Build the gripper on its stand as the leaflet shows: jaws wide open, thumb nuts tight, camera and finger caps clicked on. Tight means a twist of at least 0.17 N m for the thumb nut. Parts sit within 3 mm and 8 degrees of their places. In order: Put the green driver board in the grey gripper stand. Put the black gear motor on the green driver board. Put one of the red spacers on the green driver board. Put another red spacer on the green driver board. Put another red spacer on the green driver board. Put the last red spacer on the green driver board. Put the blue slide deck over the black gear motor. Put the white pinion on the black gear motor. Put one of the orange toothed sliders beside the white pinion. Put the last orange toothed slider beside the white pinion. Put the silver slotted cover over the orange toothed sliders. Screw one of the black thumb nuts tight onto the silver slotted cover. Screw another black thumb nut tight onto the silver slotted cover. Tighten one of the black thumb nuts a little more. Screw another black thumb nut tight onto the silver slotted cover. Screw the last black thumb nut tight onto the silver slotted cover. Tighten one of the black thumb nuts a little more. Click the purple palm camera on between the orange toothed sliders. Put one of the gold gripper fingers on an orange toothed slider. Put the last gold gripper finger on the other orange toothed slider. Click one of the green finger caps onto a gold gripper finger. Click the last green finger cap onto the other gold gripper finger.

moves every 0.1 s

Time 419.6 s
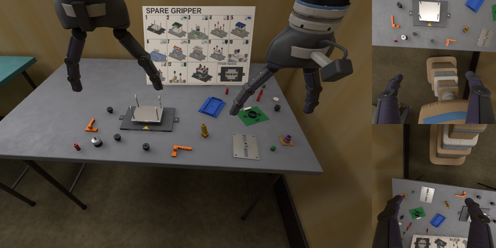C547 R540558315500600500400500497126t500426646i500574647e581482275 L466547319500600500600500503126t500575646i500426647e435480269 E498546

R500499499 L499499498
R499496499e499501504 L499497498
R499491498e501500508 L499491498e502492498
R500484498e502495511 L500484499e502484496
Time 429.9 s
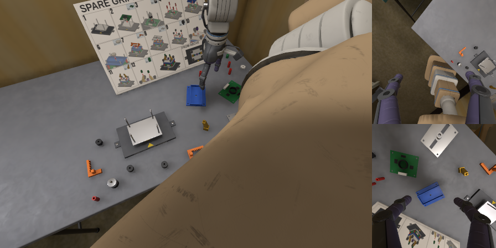C560 R521618365499600499448499415086t500446646i500548647e570533355 L397564239500600501531499595126t500575646i500426647e407481183 E446560

R538528519501496499500t500508500i500488500e523517488 L486535455499485500500
R538528519501497499500t500508500i500488500e519512489 L486535456500485500500
R538528519501497500500t500508500i500495500e516507491 L487535456500485500500
R539528519501496500500t500508500i500495500e512504492 L487535456500485500500
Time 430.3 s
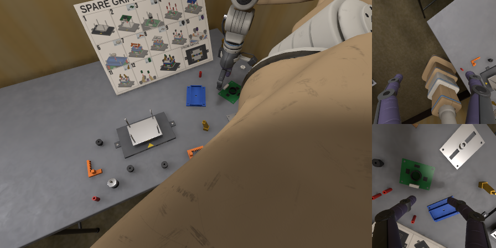C560 R537631373500600499452499412063t500456646i500535647e579539350 L391580221501600501509499600126t500575646i500426647e397492168 E446560

R535525518502496500500t500509500e506501496 L487534456500485501500e486534466
R529523515502497500500t500502500i500494499 L487534457499485501500e488537465
R520520510t500511498i500480495 L487533457499486500500e494533467
R510515506501499500500t500504500i500495500 L488530461500487500500
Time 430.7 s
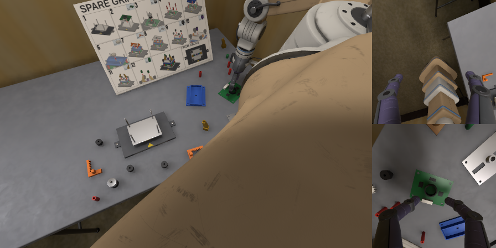C560 R549641380500600499456499410046t500464646i500527645e580539349 L386594204501600500488500599126t500575646i500426647e393505153 E446560

R504508501t500515497i500486496 L491522470500490501500
Rt500499501i500511502 L494516479499493501500
Ri500511502 L497508489
R500499500
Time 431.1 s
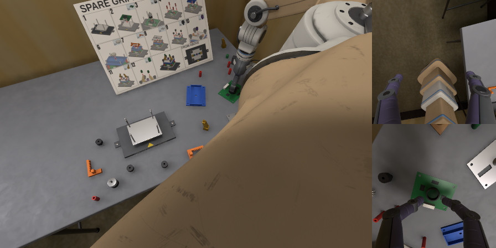C560 R550643380500600500456500410041t500469646i500527646e579539350 L383601195500600500477500597126t500575646i500426647e393511146 E446560

hold
hold
R500498499
hold
L501498498
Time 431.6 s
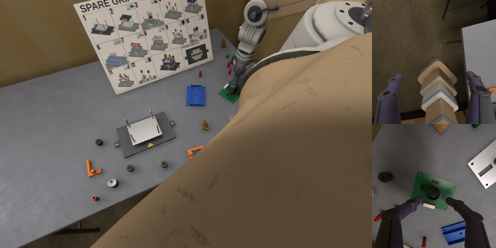C560 R550644381500600500456500410048t500467646i500532647e579539350 L383601195500600500478500597126t500575646i500426647e393511146 E446560

hold
L500498498
hold
hold
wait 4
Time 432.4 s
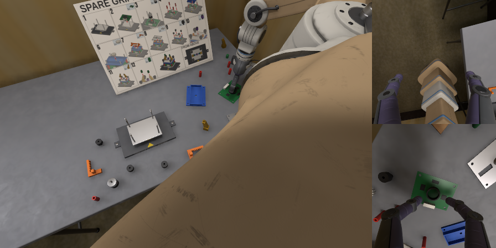C560 R550644381500600500456500410048t500467646i500532647e579539350 L383601194500600500478500597126t500575646i500426647e393511146 E446560

R501506499
R502512499500501500500
R502513500
R501509499
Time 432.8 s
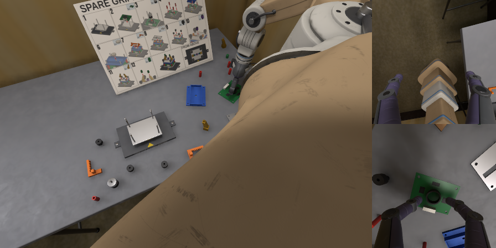C560 R550648381500600500456500410048t500467646i500532647e577540352 L383601194500600500478500597126t500575646i500426647e393511146 E446560

R501504499
R500500499
hold
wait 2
R500499499
